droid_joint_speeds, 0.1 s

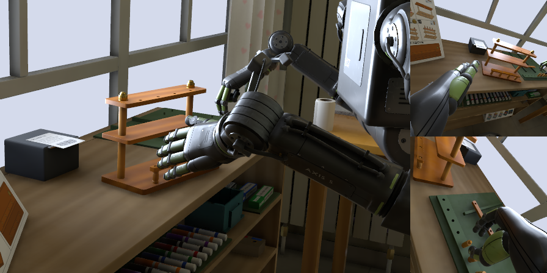R joints -25 33 52 120 69 -84 -30, 294 -467 78, 7 2 -100, 97 24 7, 27, tips 15 26 124, 24 68 125, 6 68 125, -9 40 66, -21 39 60. L joints -7 52 10 121 103 -70 19, 335 202 159, -34 -74 -58, -93 37 7, 30, tips 56 -104 74, 27 -144 96, 4 -153 102, -18 -145 97, -40 -123 85. Torso joints 393. Base. Camera 372 1247 469, 0 -97 -26, -100 -1 6

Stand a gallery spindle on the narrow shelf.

[-0.04, -0.13, -0.10, -0.11, -0.08, 0.16, -0.19, 0.72, 0.000, 0.000, 0.000, 0.000, 0.000, 0.000, 0.000, 0.000, 0.000, 0.000, 0.000, 0.000, 0.000, 0.000, 0.000, 0.00, 0.00, 0.00, 0.00, 0.00, 0.00, 0.00, 0.69, 0.000, 0.000, 0.000, 0.000, 0.000, 0.000, 0.000, 0.000, 0.000, 0.000, 0.000, 0.000, 0.000, 0.000, 0.000, 0.000, 0.000, 0.000, 0.00]
